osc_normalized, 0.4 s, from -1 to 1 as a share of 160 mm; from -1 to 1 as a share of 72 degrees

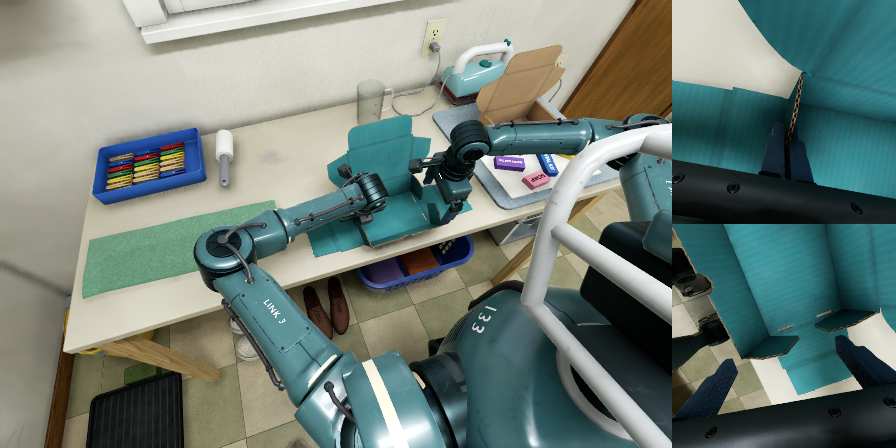R 441 -111 92, 10 0 -99, 99 -10 10, 110. L 507 81 29, 39 -1 -92, -1 -100 0, 2. Base. Camera 74 258 705, 52 -15 -84, -31 -95 -2

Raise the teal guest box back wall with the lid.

[0.138, 0.004, -0.100, 0.000, -0.001, 0.007, -1.00, 0.000, 0.000, 0.000, 0.000, 0.000, 0.000, 1.00, 0.000, 0.000, 0.000]
